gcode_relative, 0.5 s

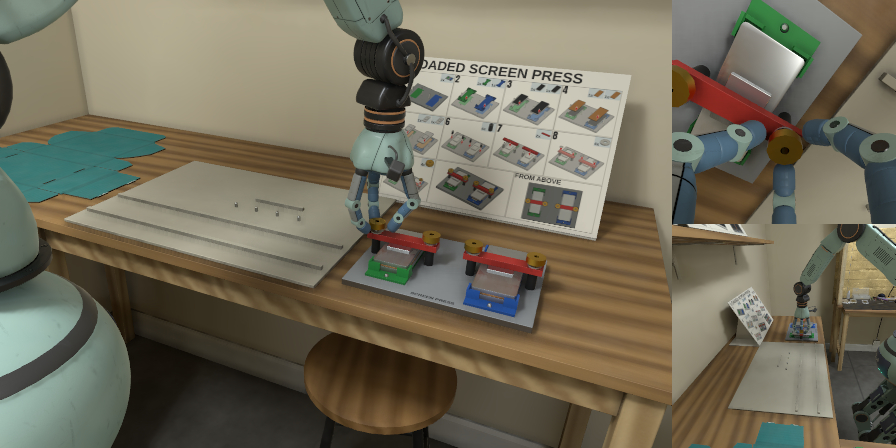R 445 -238 68, 1 0 -100, -4 100 0, 33, tips 0 -24 146, 21 12 147, -21 12 146. Base. Camera -289 -496 424, 83 37 -42, 42 -91 3

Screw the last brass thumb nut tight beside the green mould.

G91 G1 X0.0 Y0.0 Z0.0 A-0.4 B-0.2 C36.2 S19.3
M100 (thumb) 0.0 6.8 1.0
M100 (index) -7.2 -4.3 0.1
M100 (middle) 2.3 -2.1 0.3
